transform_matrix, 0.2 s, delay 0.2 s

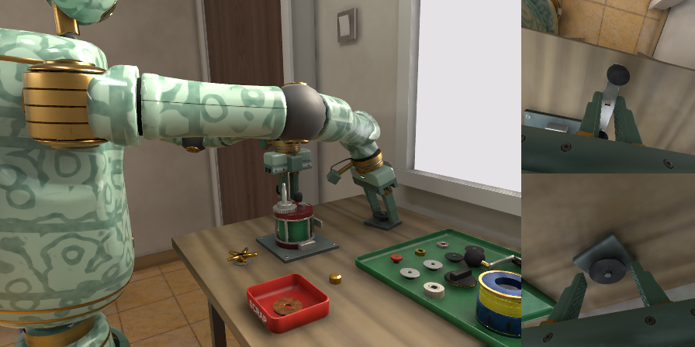R 711 -143 831, 34 -4 -94, 14 99 0, 60. L 543 12 856, -1 0 -100, 100 2 -1, 17. Base. Camera 97 -799 1146, 40 88 -23, 90 -43 -6
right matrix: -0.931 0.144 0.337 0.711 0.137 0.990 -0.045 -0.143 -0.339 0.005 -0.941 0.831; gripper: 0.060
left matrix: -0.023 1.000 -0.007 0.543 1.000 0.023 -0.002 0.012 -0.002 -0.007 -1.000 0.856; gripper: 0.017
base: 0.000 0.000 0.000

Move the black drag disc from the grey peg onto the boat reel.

right matrix: -0.929 0.144 0.341 0.711 0.135 0.990 -0.051 -0.143 -0.345 -0.001 -0.939 0.832; gripper: 0.035
left gripper: 0.000
